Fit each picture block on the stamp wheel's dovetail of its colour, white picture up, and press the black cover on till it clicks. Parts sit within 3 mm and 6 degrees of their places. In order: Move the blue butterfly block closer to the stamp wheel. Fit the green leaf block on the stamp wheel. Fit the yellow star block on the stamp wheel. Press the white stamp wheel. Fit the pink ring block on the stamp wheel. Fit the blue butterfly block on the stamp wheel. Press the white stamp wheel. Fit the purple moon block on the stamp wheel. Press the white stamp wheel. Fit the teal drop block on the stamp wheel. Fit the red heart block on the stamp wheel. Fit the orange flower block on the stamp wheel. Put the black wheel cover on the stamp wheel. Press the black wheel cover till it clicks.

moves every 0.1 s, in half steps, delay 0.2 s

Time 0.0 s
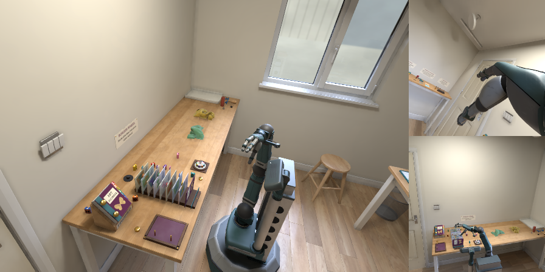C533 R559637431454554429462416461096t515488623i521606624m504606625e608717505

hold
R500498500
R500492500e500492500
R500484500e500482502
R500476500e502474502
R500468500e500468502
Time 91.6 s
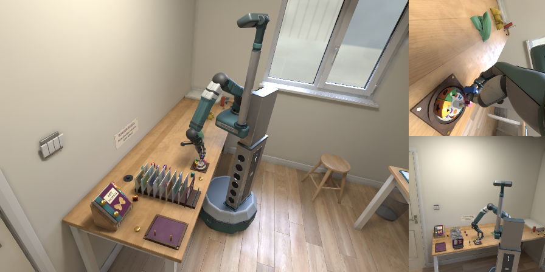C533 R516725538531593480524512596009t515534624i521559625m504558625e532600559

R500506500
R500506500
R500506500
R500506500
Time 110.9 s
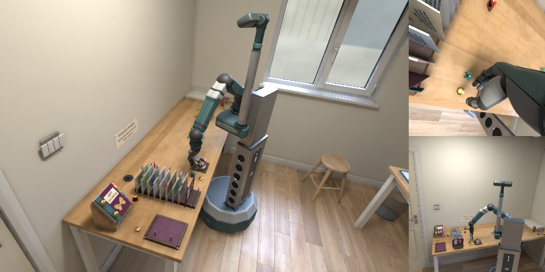C533 R509721502550580468449558564031t515524625i521569625m504570625e538600554

R485502497528558498500
R485502499529556500500
R486504501527552502500
R488504501525546503500
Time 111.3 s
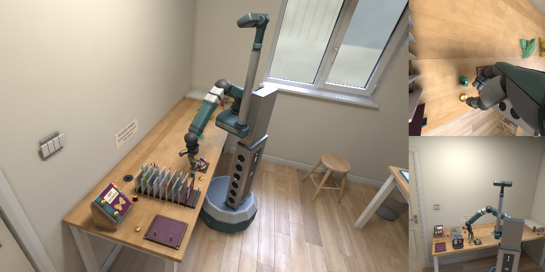C533 R505722502535588466489539591031t515524625i521569625m504570625e536608550

R490504502523538503500
R492504502519530504500
R494506501515522503500
R496506501511516502500
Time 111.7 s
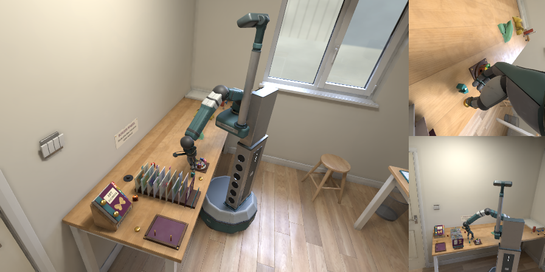C533 R503723502525593473512525596031t515524625i521569625m504570625e534615547

hold
hold
R500500502500500500500
hold
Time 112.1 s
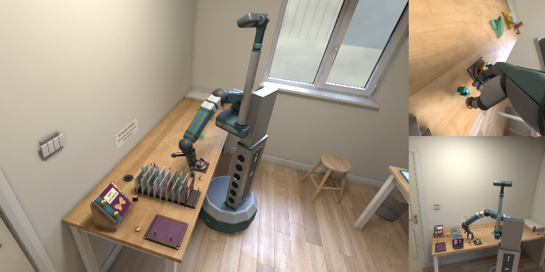C533 R502724503522594476519521596031t515524625i521569625m504570625e533618547

R500502500
R500512502
R500522502500502500500
R500528500
R500528500
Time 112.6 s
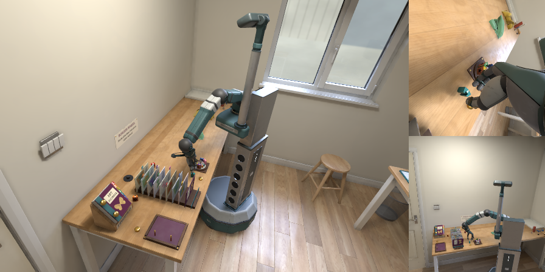C533 R502726503522595476519520596031t515524625i521569625m504570625e533620546

R500526500
R500520500
R500512502
hold
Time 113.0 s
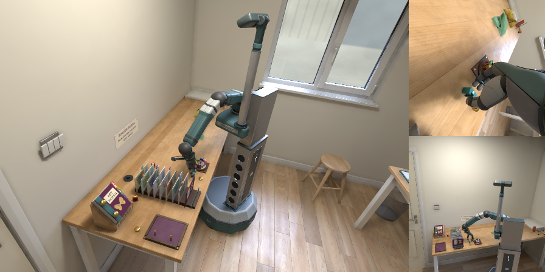C533 R502732503521595476519520596031t515524625i521569625m504570625e532624545

hold
Rt500507500i500495500m500495500
hold
Ri500495500m500494500
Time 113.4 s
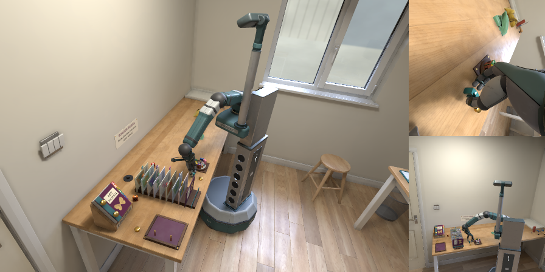C533 R502733503521595476519520596028t515525625i521568625m504569626e532624545

R502500500t500505500i500495500m500494500
Rt500505500i500495500m500494500
Rt500505500i500495500m500494500
Rt500503500m500494500
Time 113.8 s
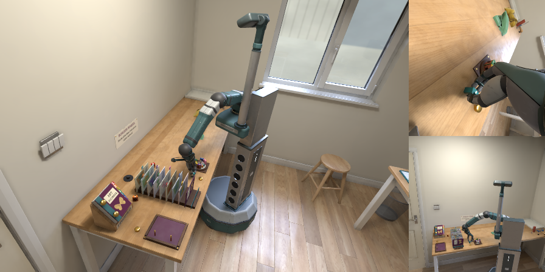C533 R502733503521595476519520596014t515533625i521562626m504561626e532624545

Rt500502499i500498499m500499499
Rt501507498i500497499m501499499
Rt501511496i500495498m501498498
Rt501512496i499493498m500496498
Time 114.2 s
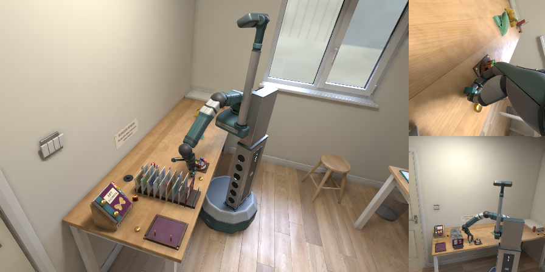C533 R502733503521595476519520596011t515533625i521560625m504559626e532624545

Rm500496498
hold
Ri500492497
hold
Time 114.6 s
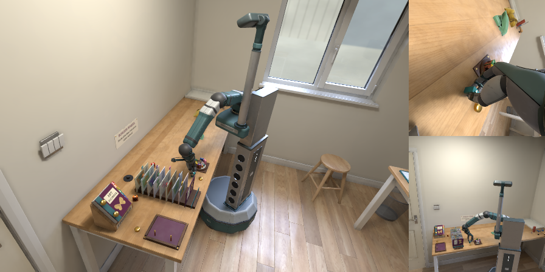C533 R502733503521595476519520596009t515535624i521560626m504559625e532624545

R500498500
R500484500
R498468502
R500456518500504500500
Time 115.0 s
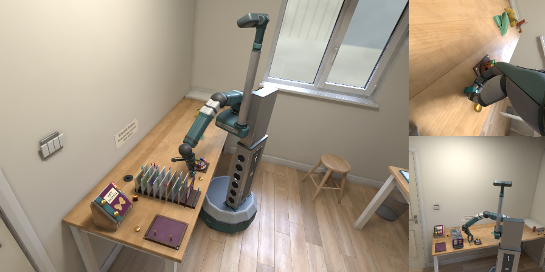C533 R502731503521595476519520596009t515535624i521560625m504559625e532623545

R500448539502508500500
R501442561502512500500
R503440579504514499500
R504444585504516499500
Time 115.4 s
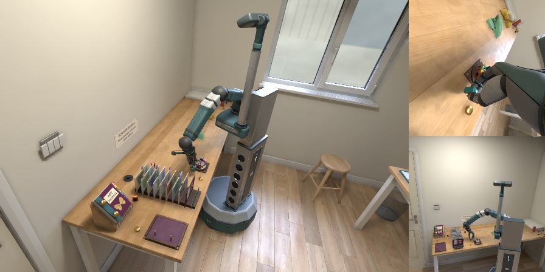C533 R502719513519595475525520595009t515535624i521560625m504559625e533611551

R508450582504514499500
R511460571506512499500
R510470557506512499500
R509482543504510499500
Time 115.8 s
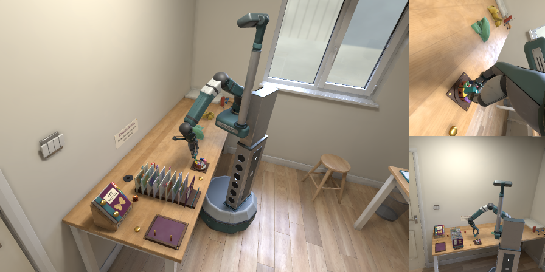C533 R503710528517595475534518592009t515535624i521560625m504559625e533595562

R509492531
R505498515502502498500
hold
hold
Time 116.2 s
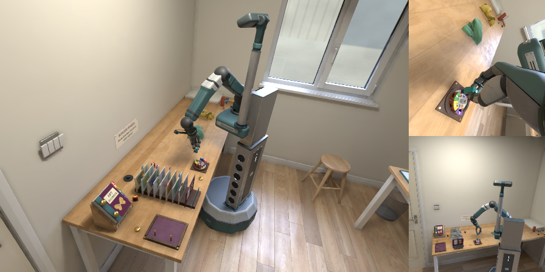C533 R504707536517596476539516591009t515535624i521560625m504559625e534591566

hold
hold
B499500495
B497500485
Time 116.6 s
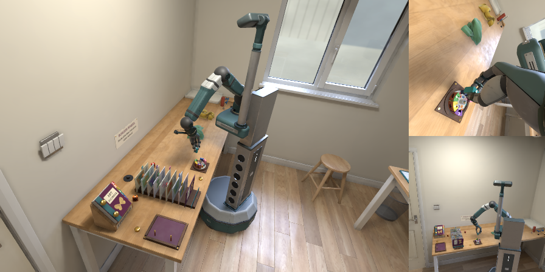C533 R504707535517596477539515591009t515535624i521560625m504559625e534591565

R500498502 B494500472
B491500461
R498500502 B489500452
B488501443
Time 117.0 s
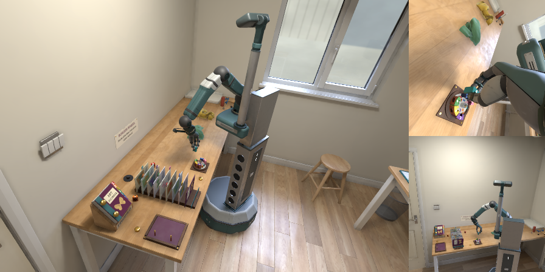C533 R501707541515596475546515588009t515535624i521560625m504559625e533591568

B486501436
B485501431
R502498502500502502500 B484501427
B483501423
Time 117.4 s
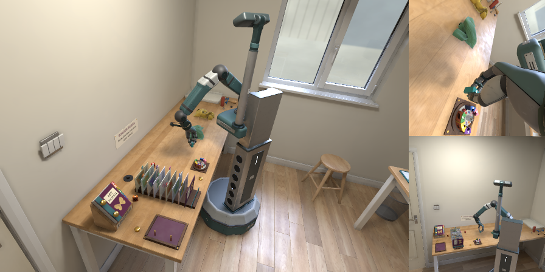C533 R495707555510596473561515578009t515535624i521560625m504559625e532591576

R500500502500500500500 B482501421
B483501421
B483501423
R500500500 B484501427
